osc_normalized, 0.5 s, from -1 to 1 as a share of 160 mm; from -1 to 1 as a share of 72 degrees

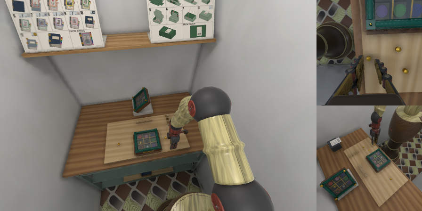R 496 146 78, -1 0 -100, 95 31 -1, 30. Base. Camera 58 202 988, 67 8 -74, 12 -99 0

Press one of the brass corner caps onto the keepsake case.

[-0.010, -0.005, -0.032, 0.000, 0.000, 0.000, 0.55, 0.000, 0.000, 0.000]
